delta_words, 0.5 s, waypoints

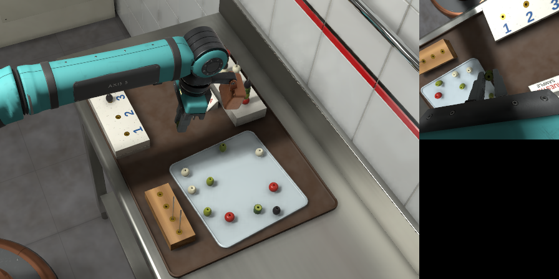R -14 1012 826, -20 98 -6, -26 1 97, 18. Camera 1132, 4 79 61, 100 -5 0

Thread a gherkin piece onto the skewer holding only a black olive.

R left 167 up 43 away 127 ccw 2 close 1
